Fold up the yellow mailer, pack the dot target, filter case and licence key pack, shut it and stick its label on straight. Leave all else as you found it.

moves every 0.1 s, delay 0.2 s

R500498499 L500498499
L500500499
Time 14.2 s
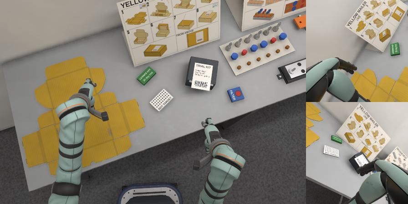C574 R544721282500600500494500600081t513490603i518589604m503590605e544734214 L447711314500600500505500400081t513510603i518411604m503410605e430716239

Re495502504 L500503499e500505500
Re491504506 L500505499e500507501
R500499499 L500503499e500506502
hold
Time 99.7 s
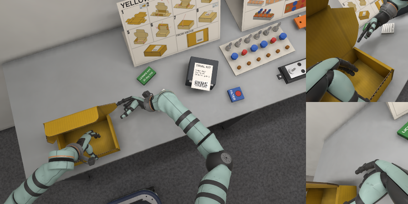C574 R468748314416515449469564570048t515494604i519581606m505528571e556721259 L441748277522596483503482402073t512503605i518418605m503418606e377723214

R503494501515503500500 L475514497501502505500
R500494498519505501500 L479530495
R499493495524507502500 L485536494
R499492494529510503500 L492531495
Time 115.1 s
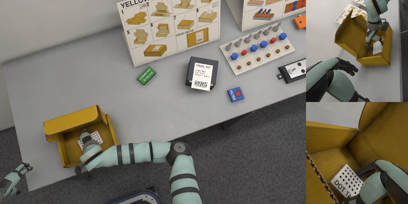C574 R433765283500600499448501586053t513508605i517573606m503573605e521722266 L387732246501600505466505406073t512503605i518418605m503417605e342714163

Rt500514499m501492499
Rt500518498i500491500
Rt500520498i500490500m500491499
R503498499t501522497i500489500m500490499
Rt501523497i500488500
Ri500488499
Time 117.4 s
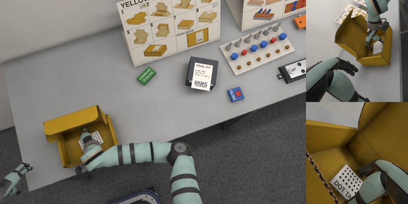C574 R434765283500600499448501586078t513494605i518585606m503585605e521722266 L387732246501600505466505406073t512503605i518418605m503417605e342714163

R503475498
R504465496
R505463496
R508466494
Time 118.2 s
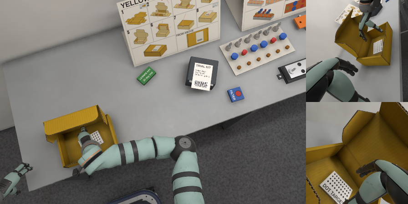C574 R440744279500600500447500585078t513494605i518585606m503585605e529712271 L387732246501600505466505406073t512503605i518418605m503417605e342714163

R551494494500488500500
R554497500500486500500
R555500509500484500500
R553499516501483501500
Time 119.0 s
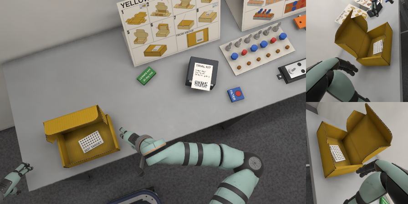C574 R483736281497600502417496555078t513494605i518585606m503585605e578695252 L387732246501600505466505406073t512503605i518418605m503417605e342714163

R501498500
hold
hold
B501494498
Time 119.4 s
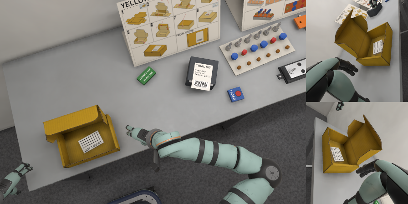C574 R486731282496600503413495550078t513494605i518585606m503585605e580693251 L387732246501600505466505406073t512503605i518418605m503417605e342714163

B502485493
B503475488
B505465484
B506455480
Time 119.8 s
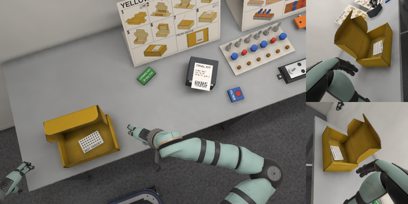C574 R491731283497600503414496551078t513494605i518585606m503585605e587693251 L391732249502600505464506407073t512503605i518418605m503417605e348714169

B507448477
B507443474
B508439472
B508436471
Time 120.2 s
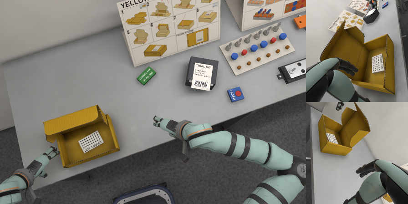C574 R518732292496600503418495557078t513494605i518585606m503585605e613693253 L416732264501600505458505409073t512503605i518418605m503417605e368714188

B508435471
B508435471
B508439472
B507444474
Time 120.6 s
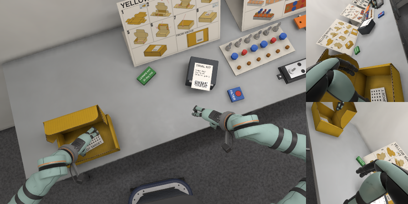C574 R555731300496600503423495564078t513494605i518585606m503585605e646693253 L451732281502600505450505413073t512503605i518418605m503418605e397714210

B506450477
B505457481
B504467485
B504477490
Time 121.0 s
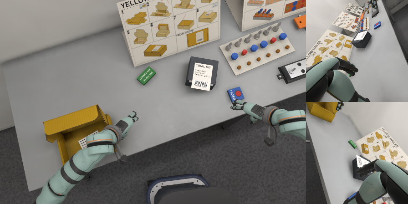C574 R588732304496600503428495570078t513494605i518585606m503585605e672693251 L483732294502600505444505417073t512503605i518418605m503418605e420714225

B502487494
hold
hold
hold
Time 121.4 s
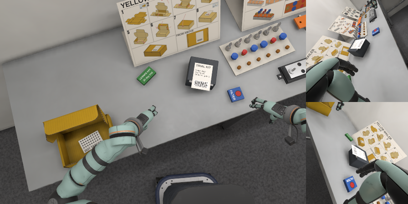C574 R599732305496600503430495572078t513494605i518585606m503585605e680693250 L494732298502600505442505419073t512503605i518418605m503418605e428714229

hold
hold
hold
hold
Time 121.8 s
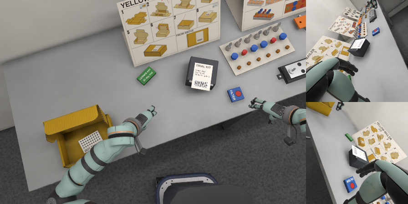C574 R598731305497600504430495572078t513494605i518585606m503585605e680693250 L493732297502600505442505419073t512503605i518418605m503418605e428714230

hold
hold
hold
R489515531500506500500
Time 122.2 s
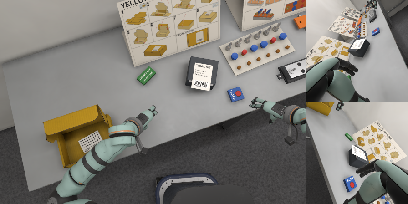C574 R598731305497600504430495572078t513494605i518585606m503585605e680693250 L493732297502600505442505419073t512503605i518418605m503418605e428714230

R478532561499513500500
R475536563499515499500
R479532551500516498500
R487527532500516499500
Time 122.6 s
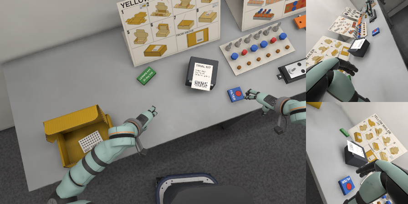C574 R593741322497600502439497579078t513494605i518585606m503585605e667706264 L493732297502600505442505419073t512503605i518418605m503418605e428714230

R493522515501516499500
R498518505501516499500
R500514501500515499500
R500508499500509500500
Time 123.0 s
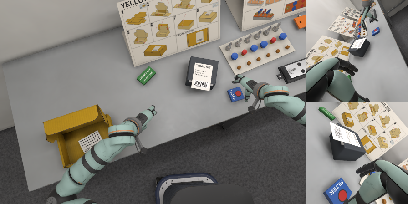C574 R587753335499600500460499592078t513494605i518585606m503585605e657713270 L493732297502600505442505419073t512503605i518418605m503418605e428714229

hold
hold
hold
R502508499500501500500
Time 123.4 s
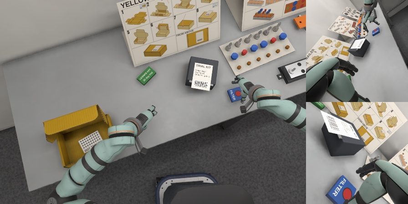C574 R588756335500600500470500595078t513494605i518585606m503585605e656715270 L493732297502600505442505419073t512503605i518418605m503418605e428714230

R503518499
R502521499
R503520499500501499500
R502511499
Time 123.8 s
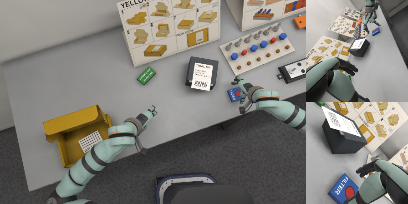C574 R588762335500600500471500596078t513494605i518585606m503585605e656719268 L493732297502600505442505419073t512503605i518418605m503418605e428714230

hold
R500499499
hold
hold
hold
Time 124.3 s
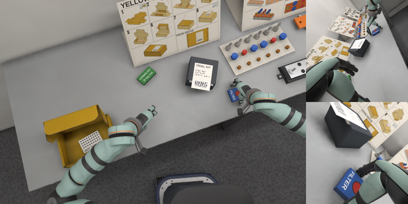C574 R589766335501600500472500596078t513494605i518585606m503585605e655720268 L493732297502600505442505419073t512503605i518418605m503418605e428714230

R500499499
hold
Rm501500500
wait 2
Rt500505500i500497500m500495500
Rt500511500i500492500m500489500
R500499499t500511500i500491499m500488500
Rt500510499i500491499m500489500
Rt500503499i500497499m500495500
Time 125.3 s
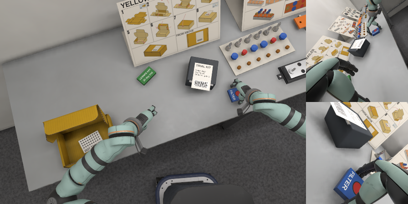C574 R588766335500600500472500596062t513503605i518577606m504577605e655720268 L493732297502600505442505419073t512503605i518418605m503418605e428714230

Rt500504500i500495500m500496500
Rt500508500i500495500
Rt501518499i500489500m500494500
Rt501526496i499485499m500492499
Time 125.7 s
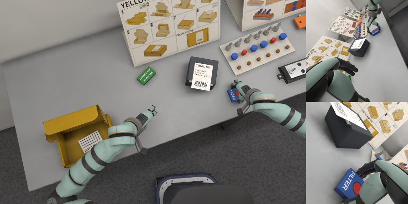C574 R588766335501600500472500596053t513507604i518572605m504573605e655720268 L493732297502600505442505419073t512503605i518418605m503418605e428714230

Rm500491499
Rt501525495i499483498m500489498
Rt502523496i500483498
Rt501520497i500485499m500490499
Rt501517498i500488499m500493499
Rt501514499i500490500m500494500
R500496499t500510499i500493500m500496500 L500500514500493500500i500502500
R500490499t500509500i500494500 L500502540499481500500t501491501i500508501m500503500
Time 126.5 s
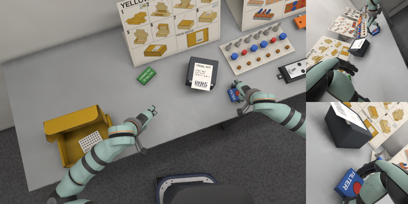C574 R588766335500600500472500596051t513508605i518572605m503572605e655720268 L493732297502600505442505419073t512503605i518418605m503418605e428714230

R501482500t500511499i500493499m500495499 L500505558499473500500t500499500i500503500m500502500e525507543
R501476500t501518498i500489499m500493499 L499508562500469500500t500493501i500505501m500502500e531510544
R500466499500498501500t502525496i500485499m500491499 L500511559500468500500t501481500i500512501m500507500e534509542
R500453499501496501500 L500514557500468500500t500499500i500501500m500501500
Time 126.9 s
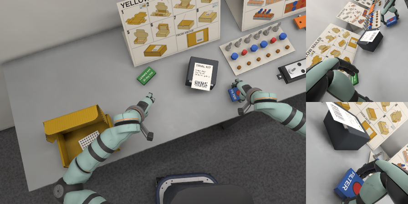C574 R588761335501600500472500596052t513507605i518571605m503572605e656717269 L493734316502600503469503405065t513499605i518423606m503419605e437716246

R501449496501492500500t501523497 L499518557501467501500t500492500i500505500m500504500
R503457490501488500500t501521497i499487499 L499524559501467501500t500512499i500491499m500498500
R508467476501484501500t501520498i499488499m500492499 L500527550501467501500
R515474457501480502500t501519498i499489499m500493499 L501527534501468501500
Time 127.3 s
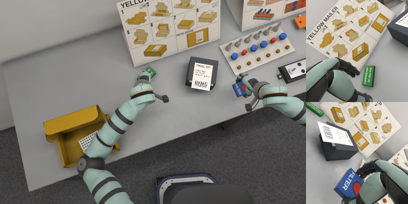C574 R589742334500600502463499593051t513508605i518571606m503572605e660707270 L492743342501600501518501402053t513491606i518428606m503423606e456718263

R521480443501479502500t501518498 L501523518501469501500t500504499
R522487436501479501500 L500516505501470501500
R516493449500484500500t501519498 L500509499501477501500
R507497476499492500500 L500503499501489500500
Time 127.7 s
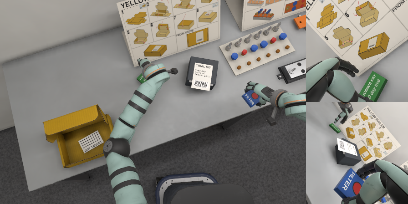C574 R596732315497600504438495578051t513508605i517571605m503571605e677697254 L493754356500600499561499421066t513500605i518421605m503421606e473719271

R500499495 L498501500
L498501500
hold
R500498498
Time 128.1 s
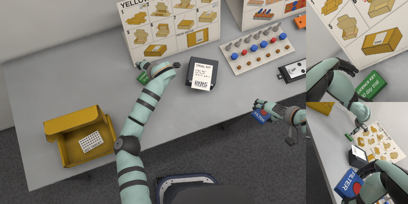C574 R599732305497600504430495571051t513508605i517571605m503571605e680694249 L492756356500600500572500431067t513500605i518421605m503421606e476719272

hold
R501497497 L500496498
R500498497
hold
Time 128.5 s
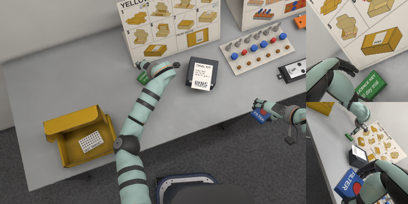C574 R599731305497600504430495571051t513508605i517571605m503571605e680694249 L493756356500600500572500431067t513500605i518421605m503421606e476719272

hold
hold
L497507500500498500500
L495516501500497500500
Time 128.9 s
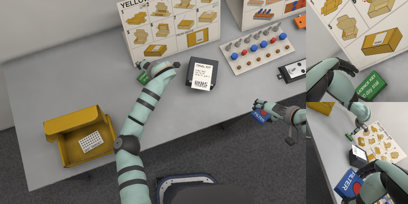C574 R599731305497600504430495571051t513508605i517571605m503571605e680693249 L493756356500600500572500431067t513500605i518421605m503421606e476719272

L496517501500498500500
L498514500
L499511499
L499507498
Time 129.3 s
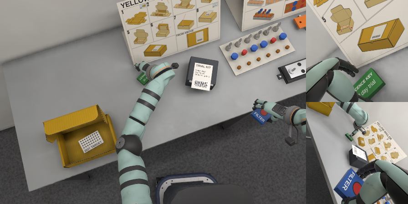C574 R599731305497600504430495571051t513508605i517571605m503571605e680693249 L492763357500600500575500433067t513500605i518421605m503421606e478720272

L500503498
hold
hold
hold
